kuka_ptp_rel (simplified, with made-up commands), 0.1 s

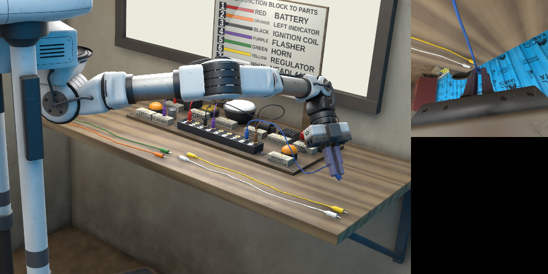R joints 40 102 -114 62 78 -95 -59, 854 -272 80, -11 -64 -76, 98 -18 0, 10. Torso joints 627. Base. Camera -218 -1372 727, 49 80 -36, 86 -51 5

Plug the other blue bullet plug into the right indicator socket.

PTP_REL {A1 -0.14, A2 0.16, A3 2.18, A4 -1.67, A5 2.25, A6 -1.31, A7 0.52}
GRIP(0.0)
